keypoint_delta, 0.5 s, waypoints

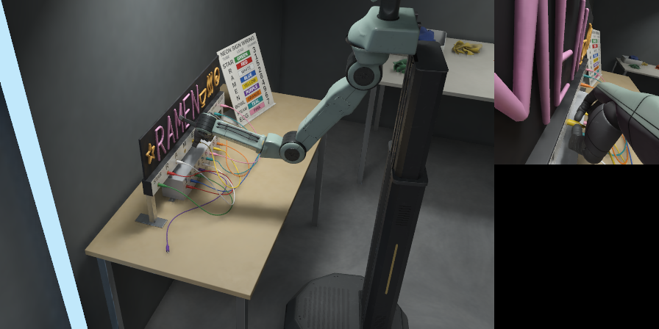R -208 1295 1948, -39 90 20, 40 -4 92, 0, tips 20 41 129, 25 67 132, 9 54 76, -13 52 68. Base. Camera 2305, 0 59 81, 100 0 0

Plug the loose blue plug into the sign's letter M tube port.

R500501500492500481508499518t501488500i498515498m500499509r500498508 B500500500
